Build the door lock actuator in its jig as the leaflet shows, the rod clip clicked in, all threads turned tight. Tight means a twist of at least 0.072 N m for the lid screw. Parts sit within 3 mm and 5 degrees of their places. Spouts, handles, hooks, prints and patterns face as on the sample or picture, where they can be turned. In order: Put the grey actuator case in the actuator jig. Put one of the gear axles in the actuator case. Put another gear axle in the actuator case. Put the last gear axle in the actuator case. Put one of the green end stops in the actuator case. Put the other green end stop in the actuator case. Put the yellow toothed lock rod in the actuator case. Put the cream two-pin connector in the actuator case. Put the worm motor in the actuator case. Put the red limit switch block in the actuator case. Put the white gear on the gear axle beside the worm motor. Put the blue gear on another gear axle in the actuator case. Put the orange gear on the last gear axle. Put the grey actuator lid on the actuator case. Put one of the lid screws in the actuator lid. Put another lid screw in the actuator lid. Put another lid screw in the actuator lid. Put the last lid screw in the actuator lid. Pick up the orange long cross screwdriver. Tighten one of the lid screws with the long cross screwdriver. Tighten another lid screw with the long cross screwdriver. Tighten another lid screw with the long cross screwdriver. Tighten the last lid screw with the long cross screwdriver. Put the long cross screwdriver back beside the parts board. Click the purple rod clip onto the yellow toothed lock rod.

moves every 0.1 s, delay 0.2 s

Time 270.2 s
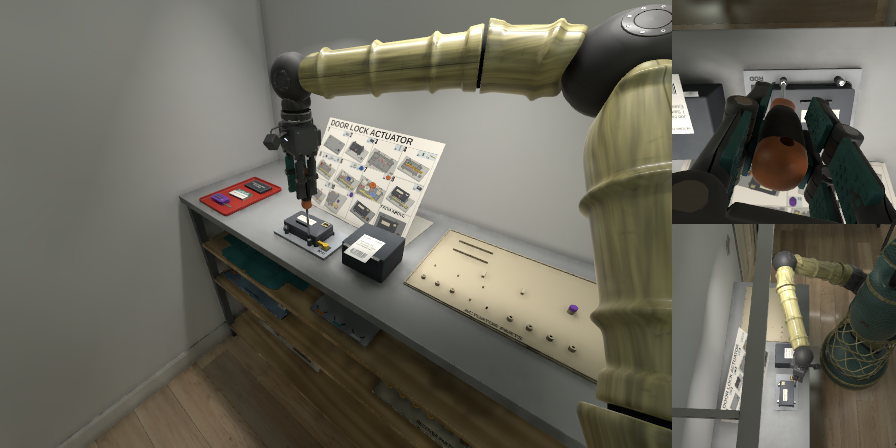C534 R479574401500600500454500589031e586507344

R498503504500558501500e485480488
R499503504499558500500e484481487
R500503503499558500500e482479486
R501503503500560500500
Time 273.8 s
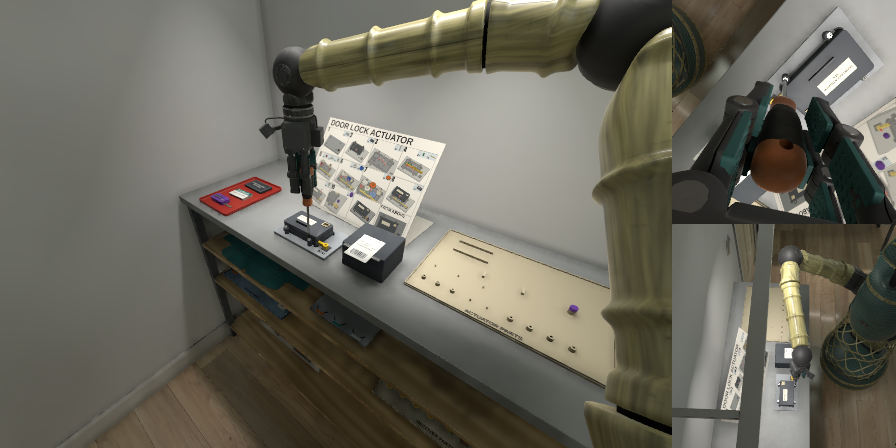C534 R481572402499600500510500599031e582499339

R501500500500446499500
R501500501500445500500e508520511
R501500500499445500500
R501500501499446500500e506520511
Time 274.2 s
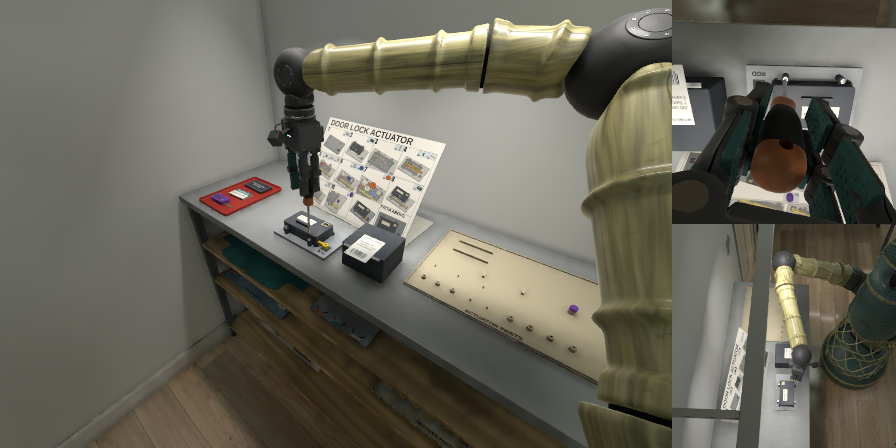C534 R481573402500600500435500576031e587508344

R500499501500447500500
R500501501500449500500e504519510
R500504500500463500500
R500507500500480500500
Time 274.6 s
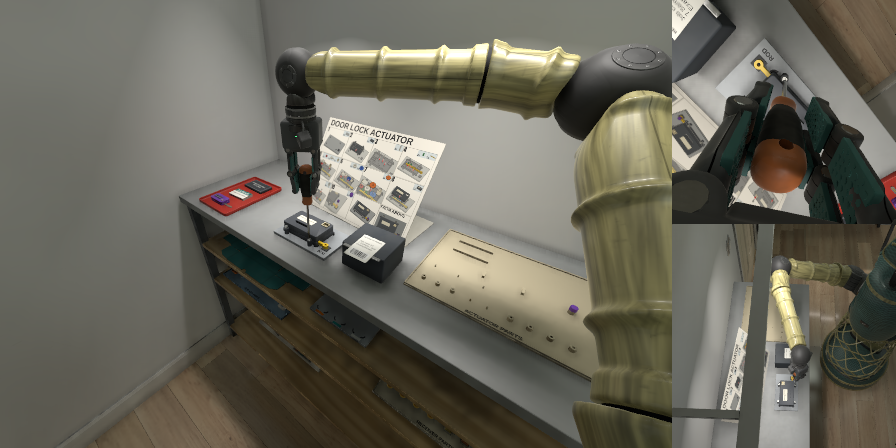C534 R482573402500600500400500505031e590516349

R500506499500507500500
R499503497500531500500e498492496
R497503496500546500500
R496503496499552500500e494484493
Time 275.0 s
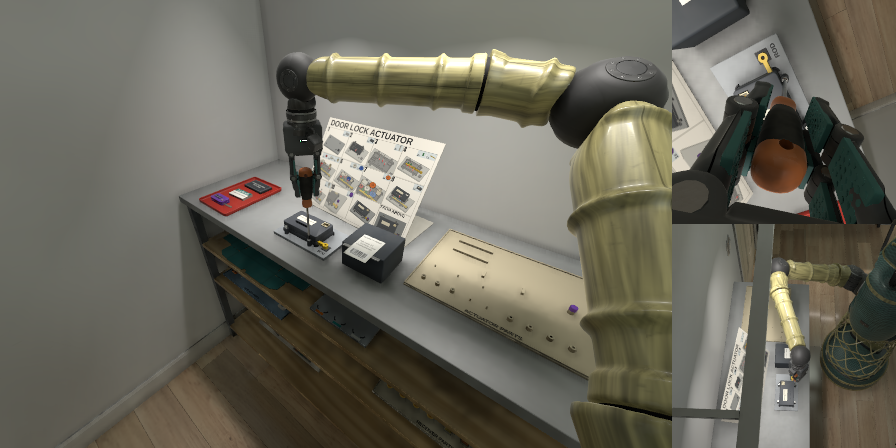C534 R482575402499600500401499486031e591520350

R496503497499554500500e493485493
R496503498499554501500e492484492
R497503500499554501500e491483491
R497504501499555501500
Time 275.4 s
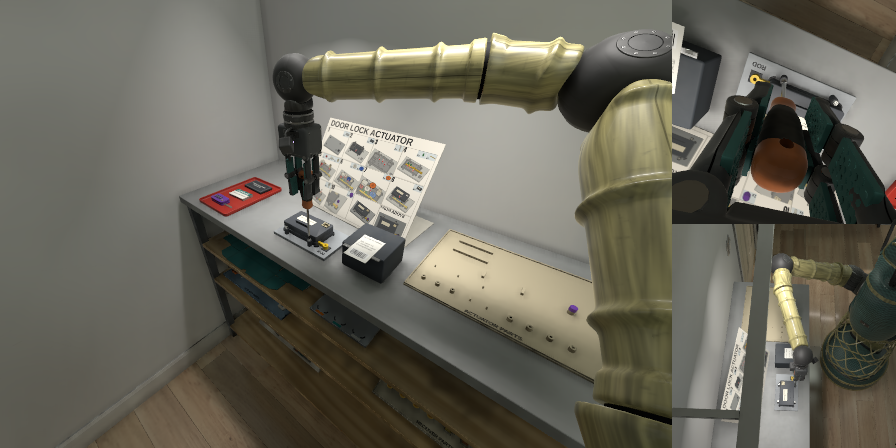C534 R481575401500600501423499564031e589513347

R497504502499555501500e487481490
R497504502499556500500e487482490
R498504503499557500500e485481489
R499504503499557500500e485480488
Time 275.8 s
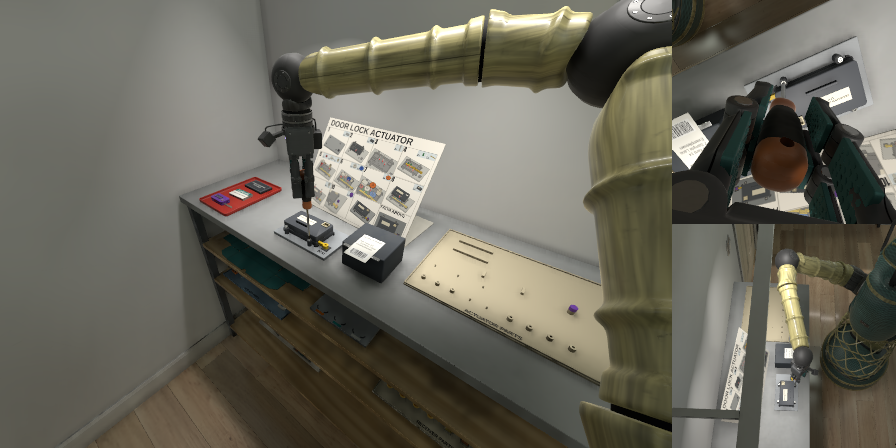C534 R480574402500600501493499600031e584504343

R499504502500558500500e484479487
R500504502500559500500e482478485
R501504502499559501500e481478483
R502504501499560501500e479478482
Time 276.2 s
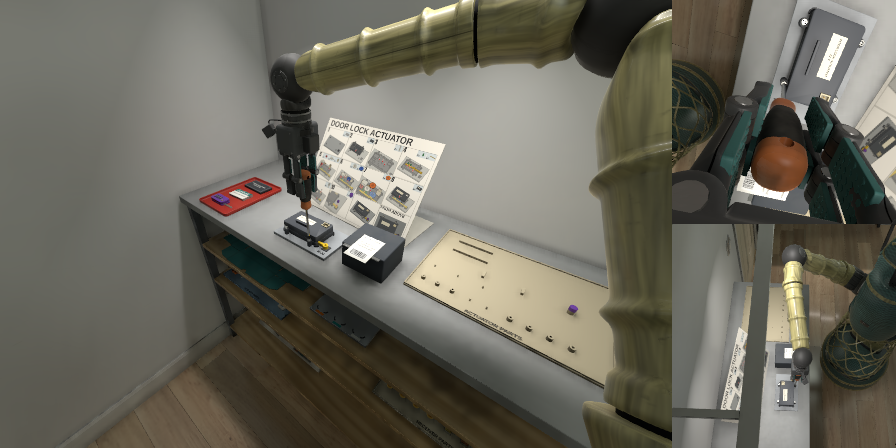C534 R479575403500600501562499578031e578495337

R502504499499558500500e478479482
R501504498499548500500e480483485
R500504498499534500500e485488489
R500504499499519500500
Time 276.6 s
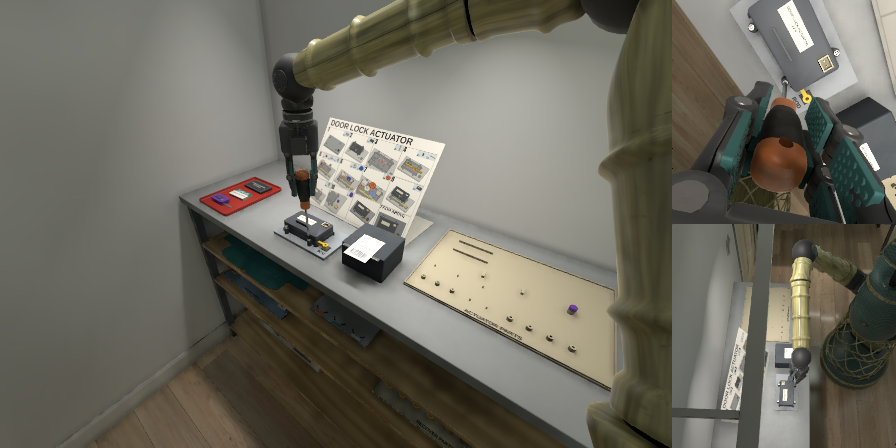C534 R480575404500600501600500496031e570485329

hold
hold
R500502500499498500500
R500500501499494500500
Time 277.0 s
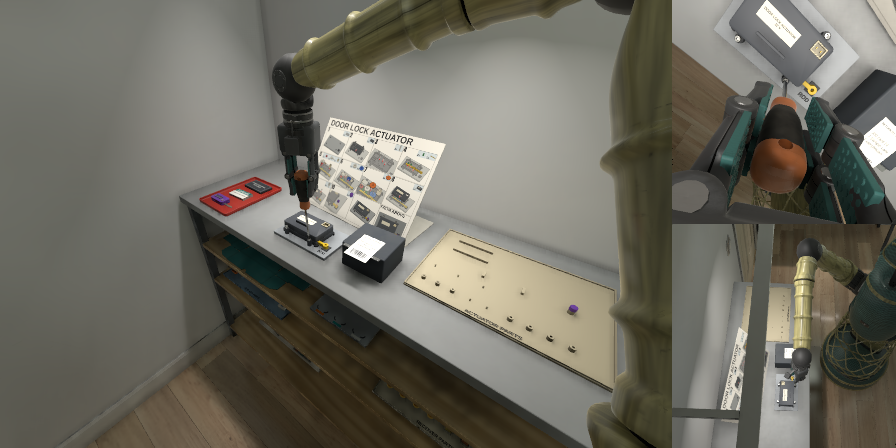C534 R480575403500600501597500474031e566482325

R500496501499495500500
R500491500499496500500
R499483499500488500500
R497478499500476500500e511505504
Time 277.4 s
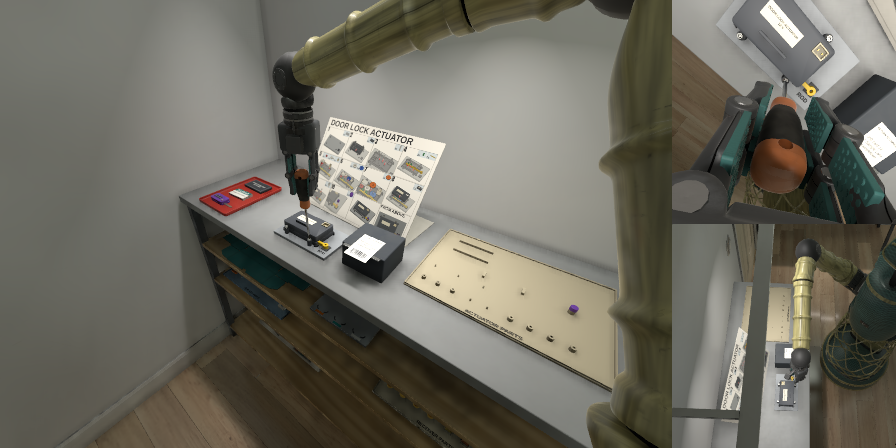C534 R480574403500600500598500480031e566482326

R493480503500462500500e512513513
R489487507500452500500e508519520
R486494509499448500500e504523523
R486498509499447500500e502524523
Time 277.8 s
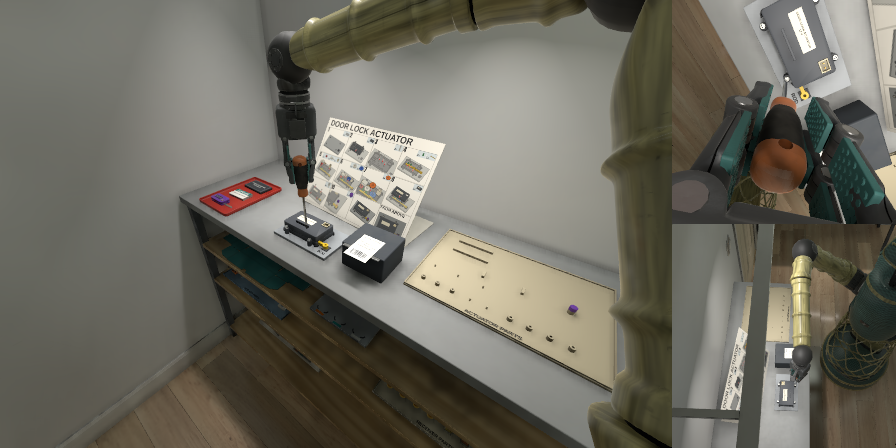C534 R478566404500600500597500524031e570485328

R486500509500446500500e500524522
R487500509500446500500e499524521
R487499509500447500500e498523520
R487499509500447500500e496523519
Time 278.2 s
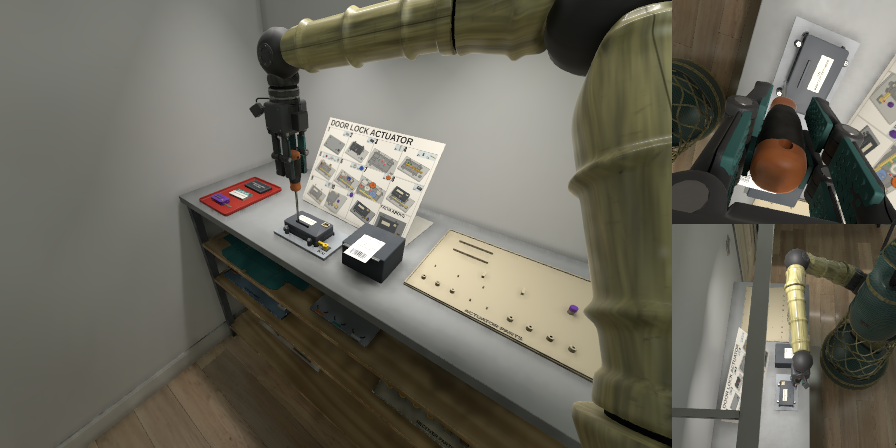C534 R472565408500600500550500586031e571495338

R487500510500447500500e493522518
R487501511500448500500e491521517
R487503511500453500500e490520515
R489506510500461499500e490518513
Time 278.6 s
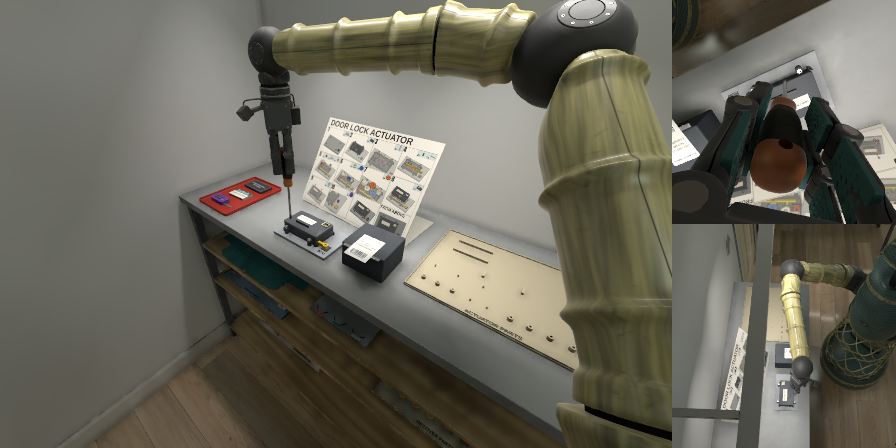C534 R467565413500600500474500597031e569505346

R492509506500476500500
R496510502500489500500
R500507499500496500500
hold
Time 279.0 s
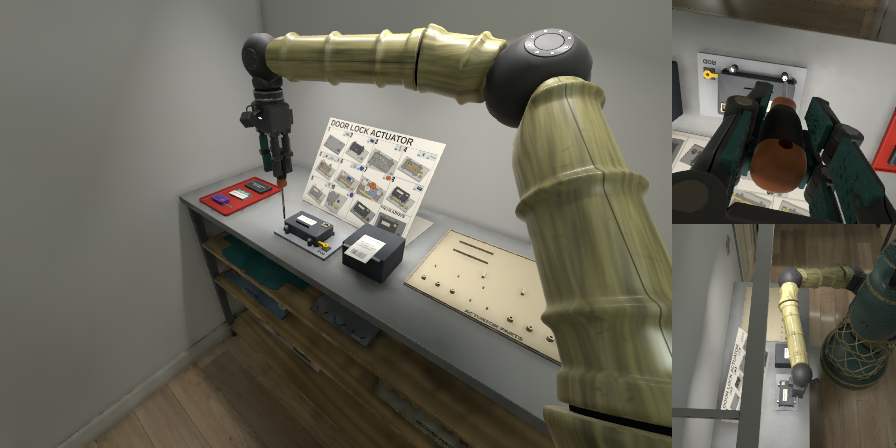C534 R463568416500600499432500573031e565512352

hold
R500499500
R500500500501499500500
R501507500501492500500
R501514500500486500500
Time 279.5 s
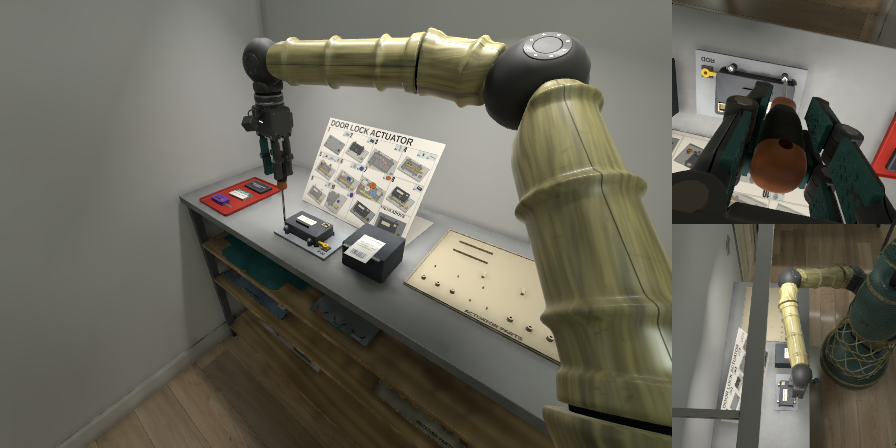C534 R463569416500600500431500572031e565513352

R501515501499490500500
R500510500500499500500
R498505499500518500500e498499499
R497503498500536500500e495493496
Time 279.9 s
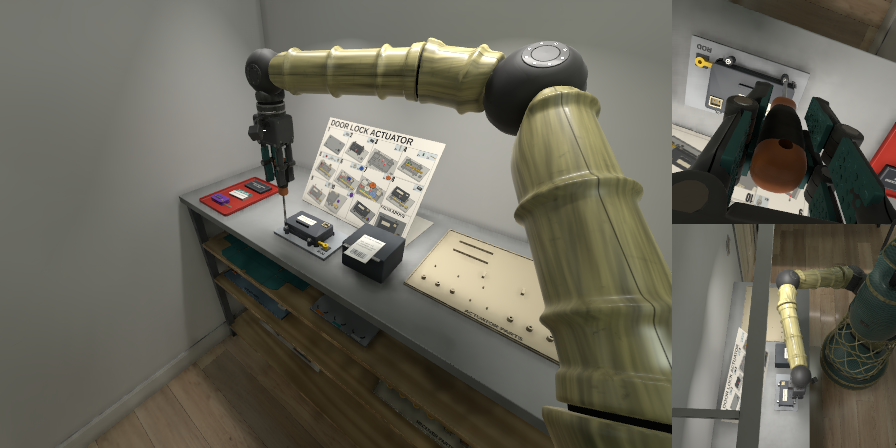C534 R464574416500600500422500562031e567515353

R496503500500547500500
R495503500500552501500e490485492
R496503501500555501500e490486492
R496503502500557501500e489486491
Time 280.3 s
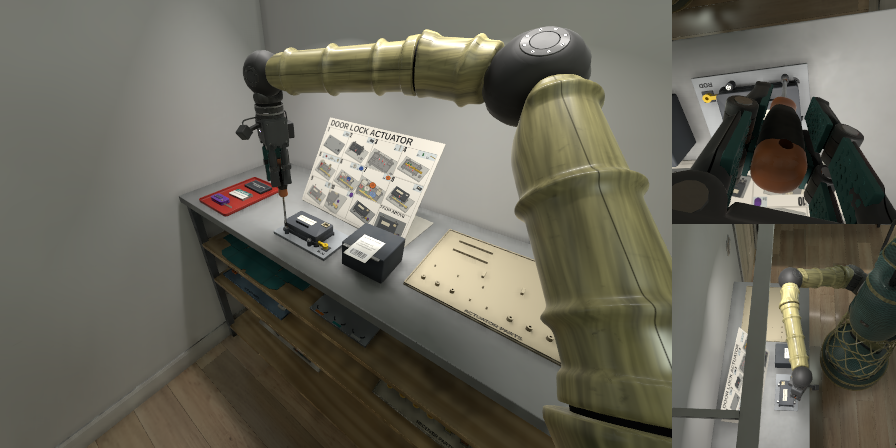C534 R463574416500600500465500594031e564512352

R497503502500557501500e489485490
R498503502501557501500
R499503503501557501500e487483488
R500503503500557501500
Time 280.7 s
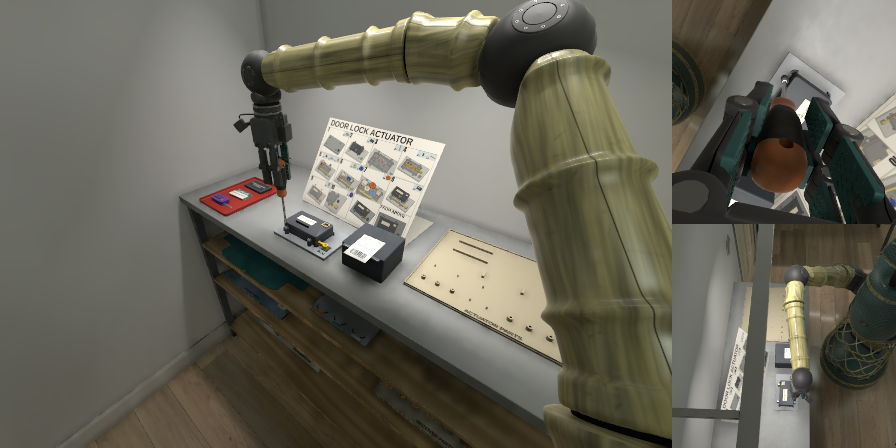C534 R462574417501600500546499589031e559505348

R500503503500557501500e486484487
R501503502501557501500
R501503502501558500500e484483485
R502503502501559500500
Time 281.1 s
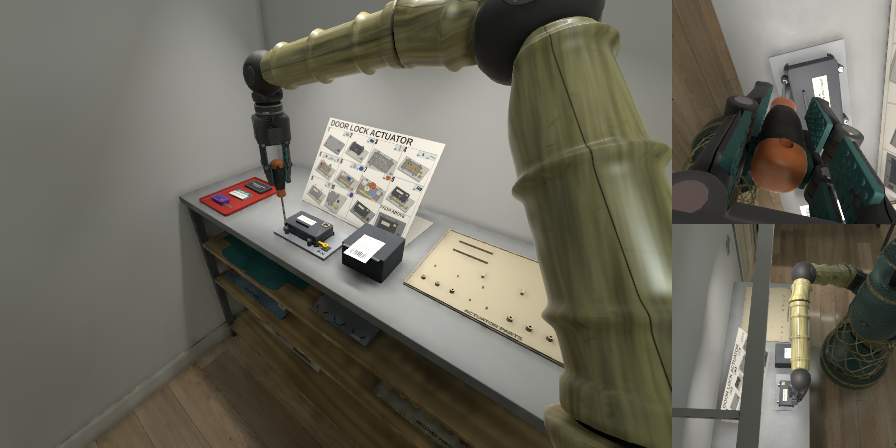C534 R462574419500600500597500524031e553498342

R502503501501560500500e480483482
R502503500501560500500
R501503499501560500500e475484480
R501503499501560500500
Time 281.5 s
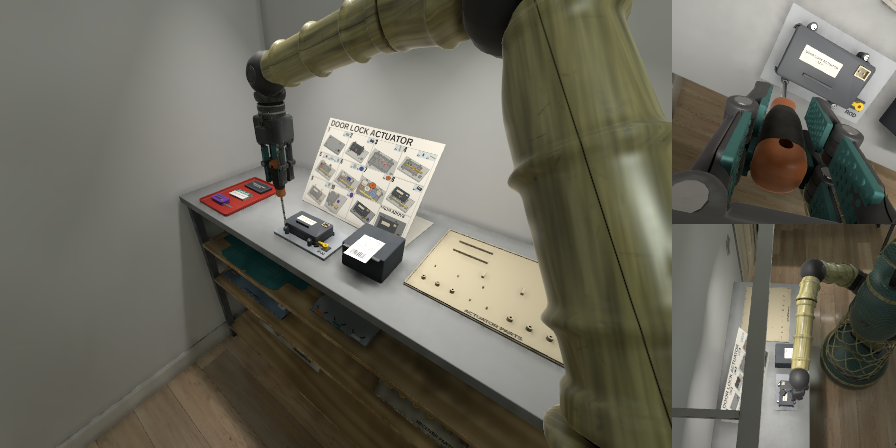C534 R463574419500600500581500441031e546490336

R500503499501549499500e476488483
R500502499501527499500
hold
hold
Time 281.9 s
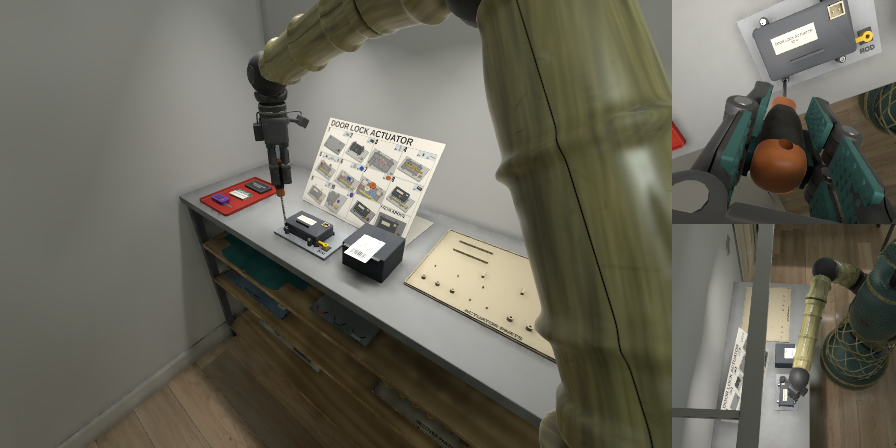C534 R464574419500600500518500402031e536484328

R500502500500497500500
R499500500500494500500
R499496500
R499493500500496500500
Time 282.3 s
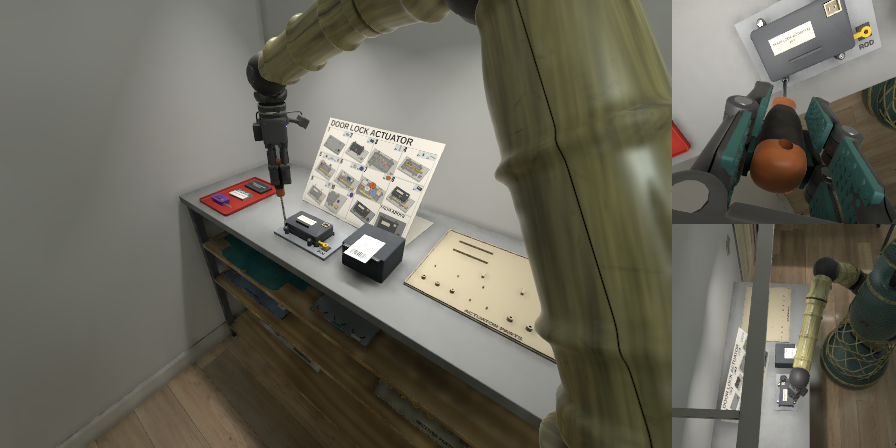C534 R464574418500600500518500402031e535484327

R499493499500484500500
R499497499500468500500
R499499500499456500500e521511516
R498500500499449500500
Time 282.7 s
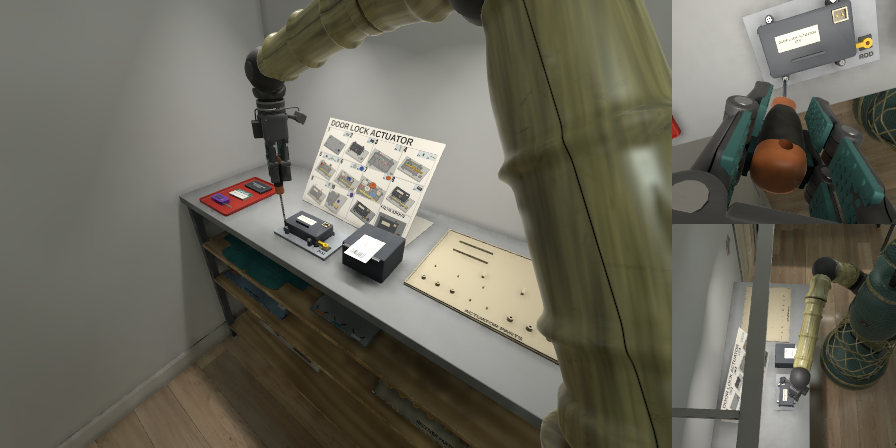C534 R463572418500600500536500407031e536484327

R498500500500446500500e523516518
R498500499500445500500
R498500498499445500500e520517517
R498500498499445500500
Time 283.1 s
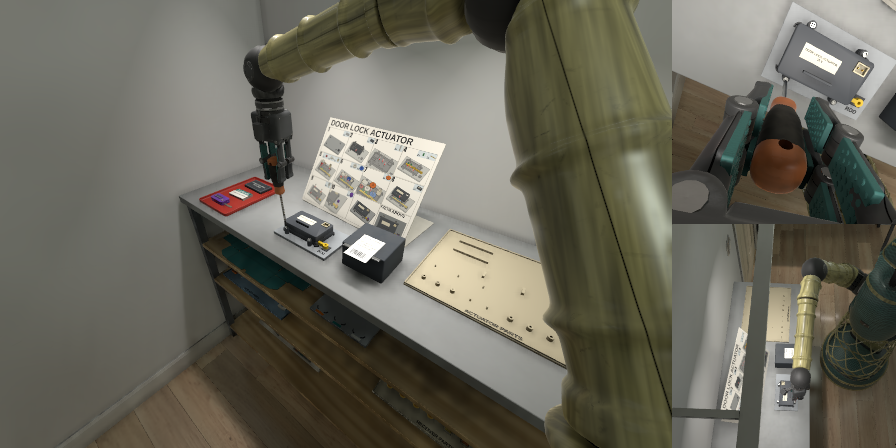C534 R462572418500600500591500458031e545489334

R499500498500445500500e518517515
R499500497500445500500
R500499498500445500500e516517514
R500500498499444499500
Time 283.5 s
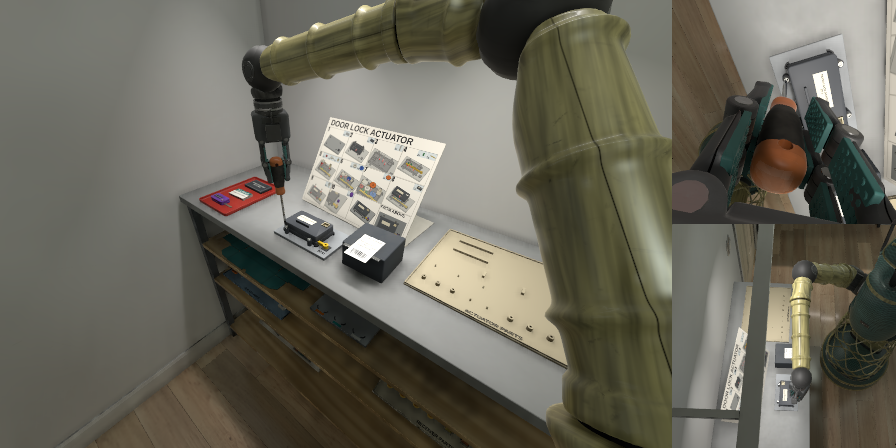C534 R462572417500600500593500538031e553496341

R501500498499445499500e514518513
R501500498500445500500
R502500499500446500500e513518512
R501499499499446500500
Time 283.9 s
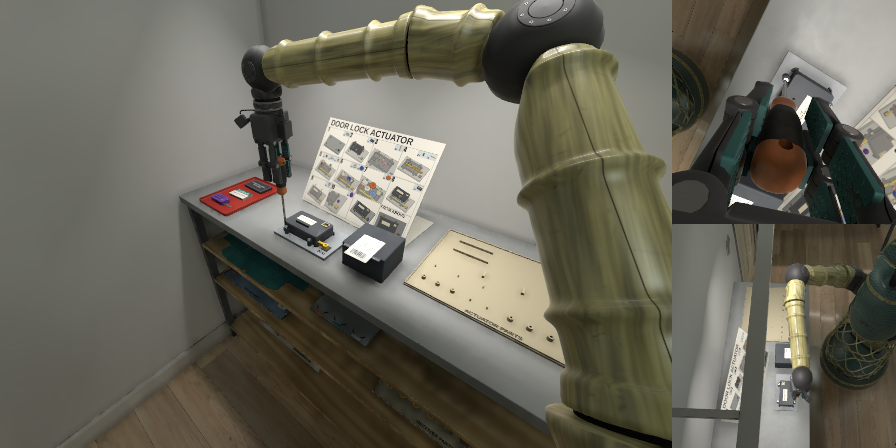C534 R462572417500600500534500594031e560503346

R501500499499445500500e510519511
R501500499500445500500
R502500500500446500500e508517510
R502499500500447499500
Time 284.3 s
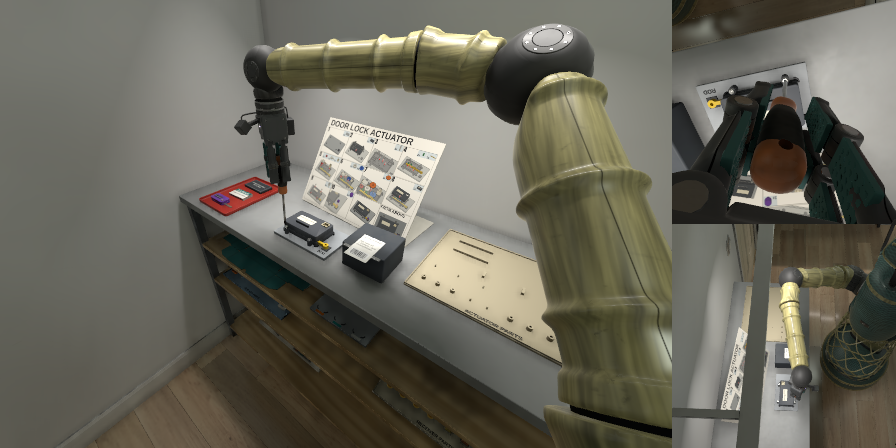C534 R463572416500600500454500589031e565511351

R501500501500447499500e505517509
R501500501499448500500
R501500501499452500500e503515507
R501499501500459500500
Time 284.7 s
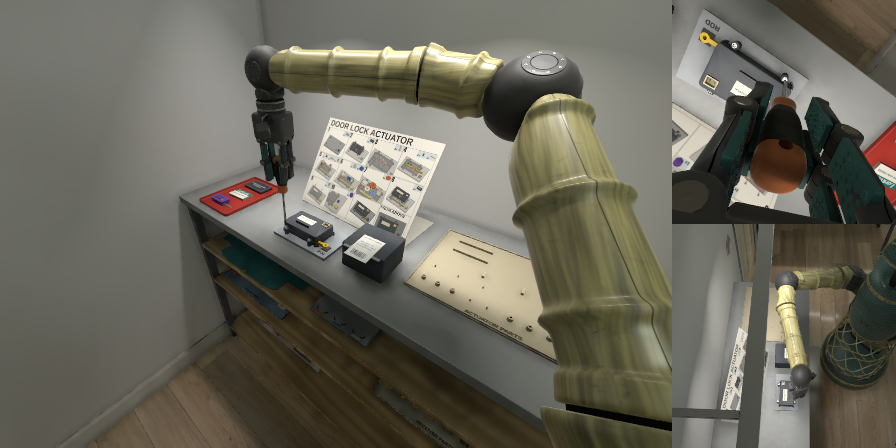C534 R464572417500600500404500529031e568518355

R500499500500474500500
R500499500500490500500
hold
hold
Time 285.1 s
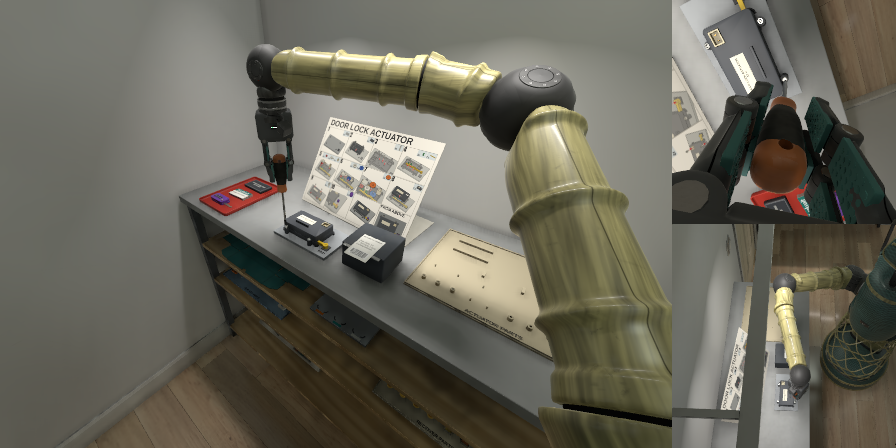C534 R464572417499600500402499480031e569522357

R499502499500493500500e500505503
R499504500500487499500
R500506501500490499500
R499506499500499500500
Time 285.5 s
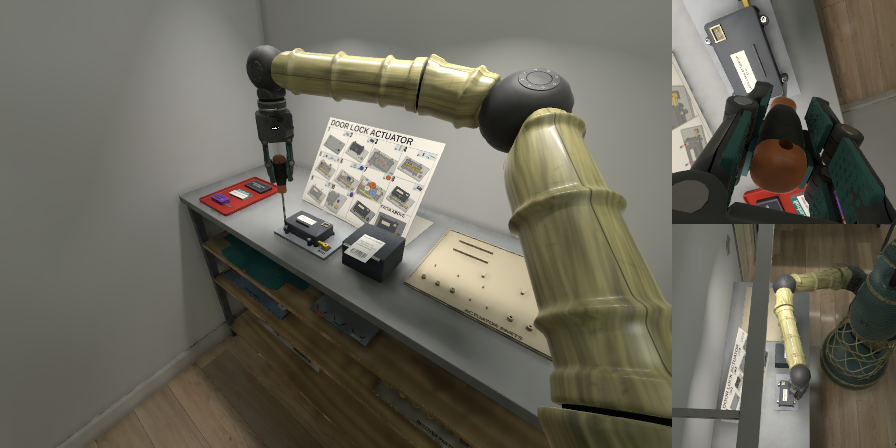C534 R464573417500600500404500473031e569523358

R499505497501517500500
R499503497500534500500e501493496
R498503497500545501500
R497503497499551501500e497488494
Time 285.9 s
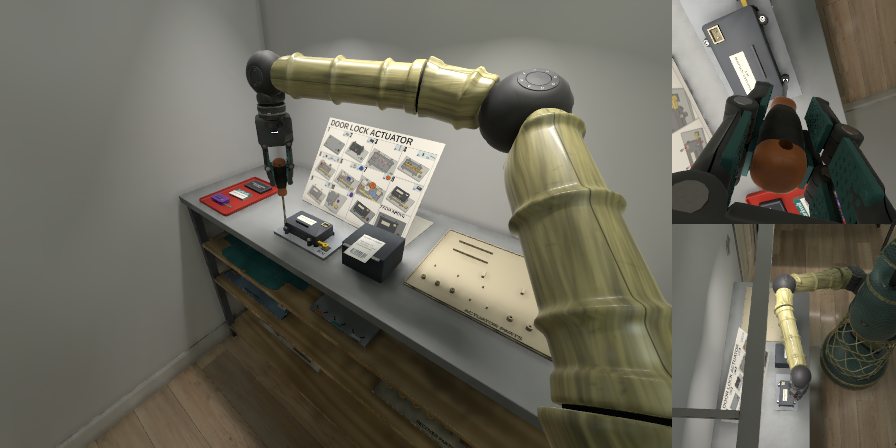C534 R464574417500600501401500484031e569523358

R496503496499553501500
R495503497499553500500e493488494
R495503499499555501500e492488494
R496503501499555501500e491487493
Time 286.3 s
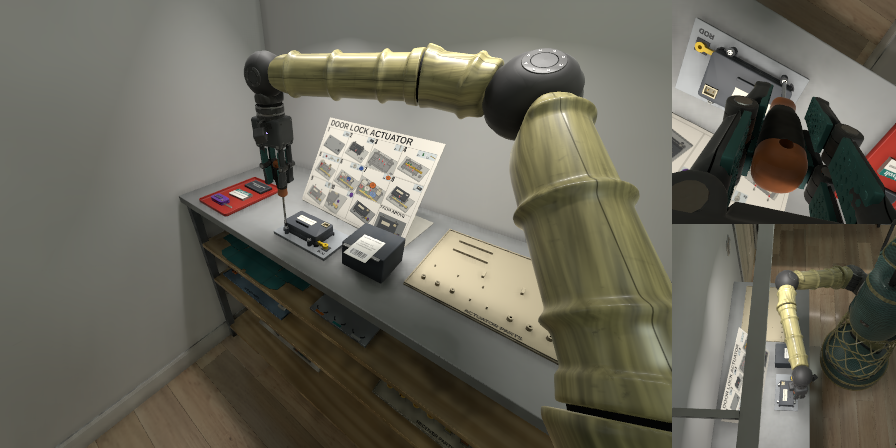C534 R463574416500600501417499556031e567517355

R497503501499556501500e490486492
R497503502500556501500
R497503502500557501500e488484491
R498503503499556500500
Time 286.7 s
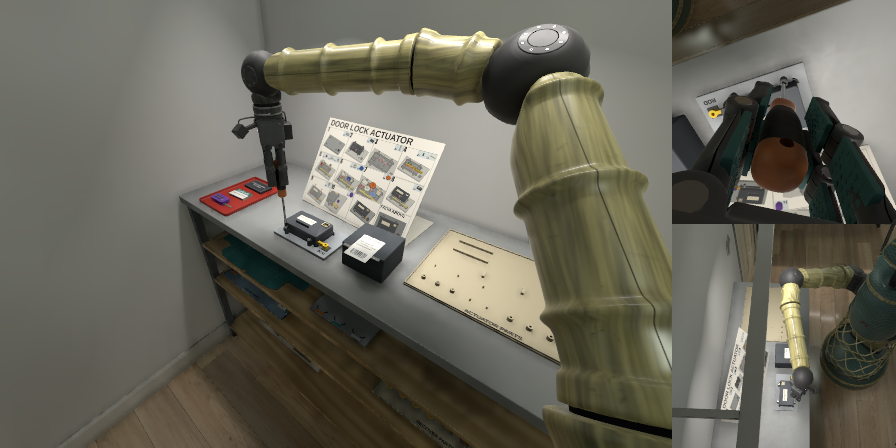C534 R462574416500600501473499596031e564511351

R499503503499556501500e487486491
R500503503500556501500
R501503502500556501500e487485489
R501503503500557501500
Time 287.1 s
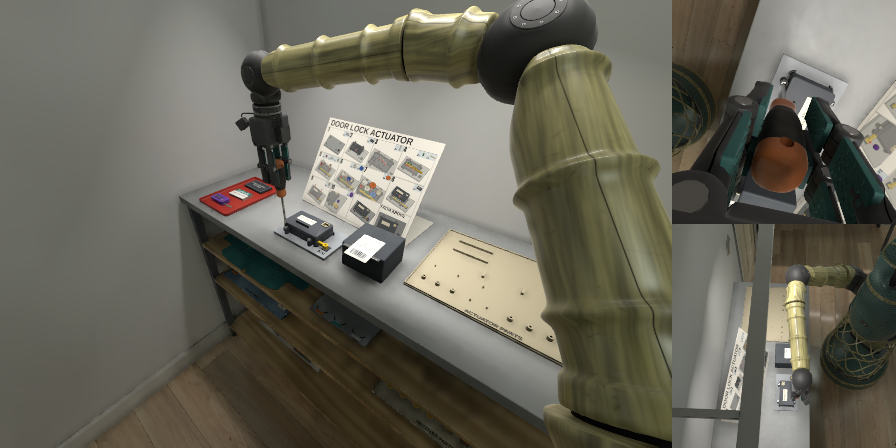C534 R461574418500600501562499578031e558504347

R501503502500556500500e485485488
R502503501500556500500
R502503500500556501500
R502503500500557501500e483484485
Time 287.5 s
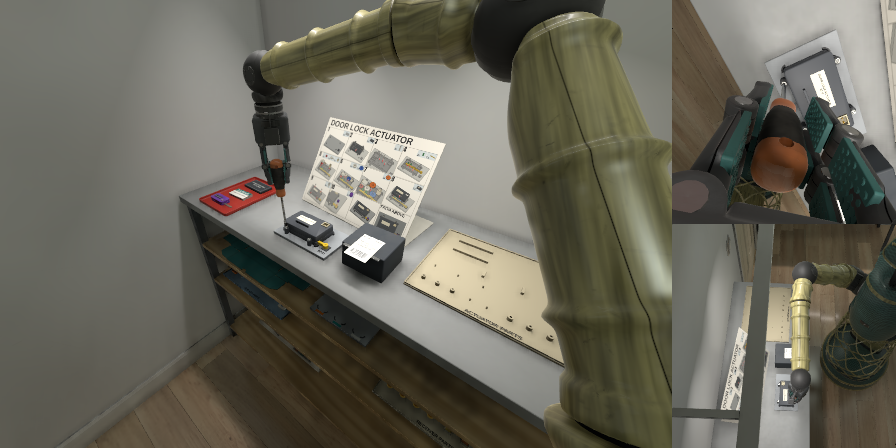C534 R462574419501600501600499507031e552497341

R501503499500556500500
R501503498500556500500e480485483
R500503498501557501500
R500503498501555501500
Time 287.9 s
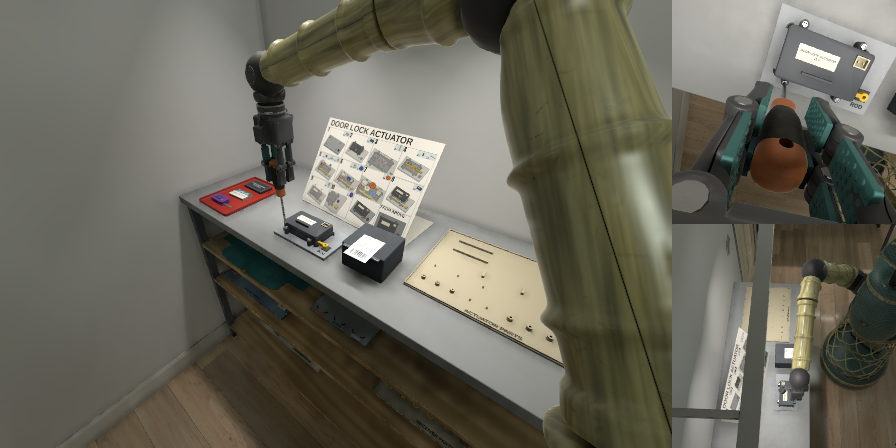C534 R463574419500600500572500431031e544489334

R499503499500537500500e483492488
R499503500500516500500
hold
hold
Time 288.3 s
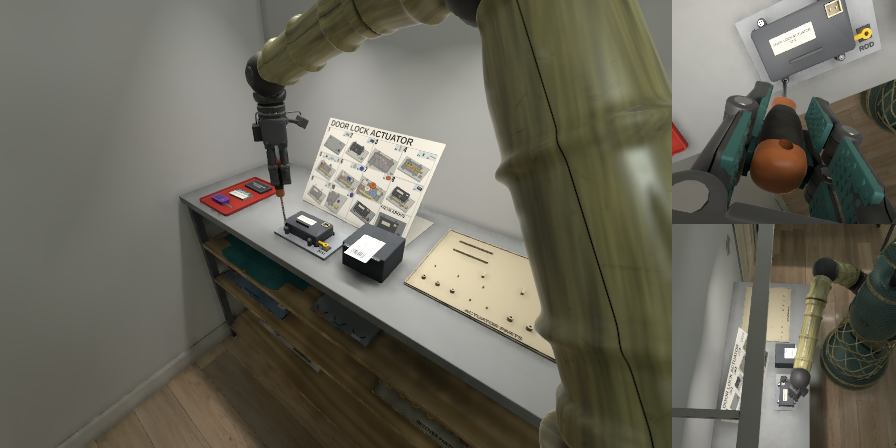C534 R463574418501600500517500401031e536484328

R500501499500498500500
R499498499500495500500
R499495500500488500500
R499493500500478500500
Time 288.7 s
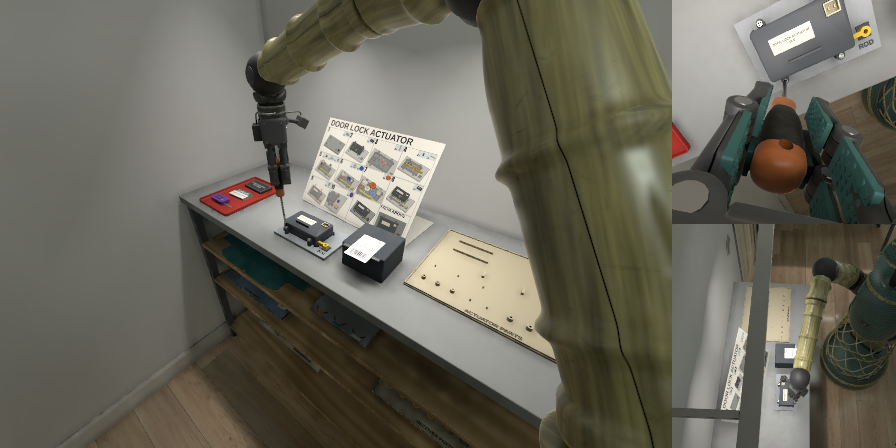C534 R463574418500600500518500402031e536484327

R499495500499462500500e520509513
R498498499499448500500e525514519
R499500500499442500500
R498499499499441500500e523517518
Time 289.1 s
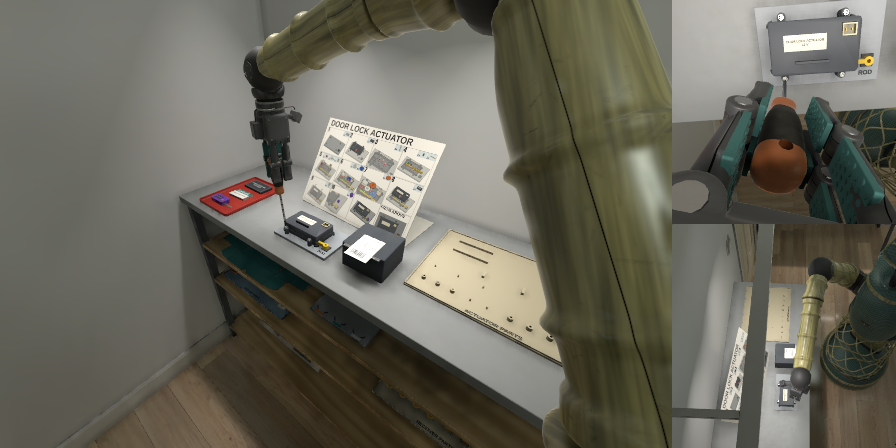C534 R463572418501600500558500418031e540486330

R497499498500441500500
R499501499500442500500e520518517
R499500498499443500500
R499500498499443500500e517519516
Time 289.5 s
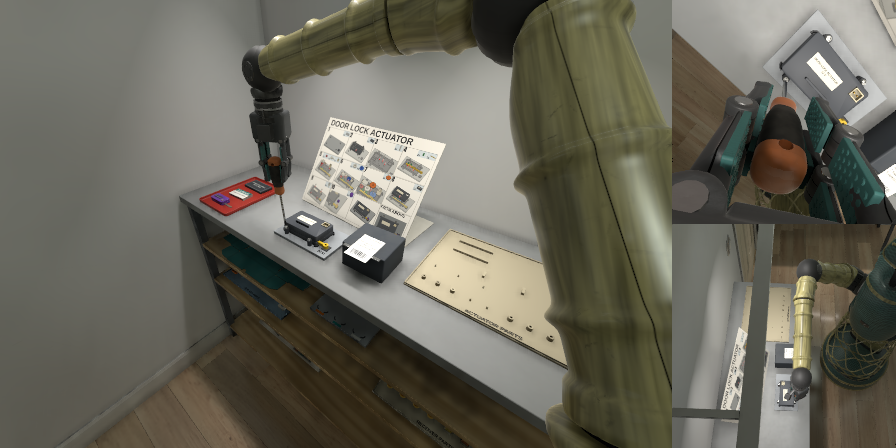C534 R462572418500600501600500493031e550492337

R499500498499443500500
R500501498499443500500e515519514
R500500497500444500500
R501500498500445500500e513518512
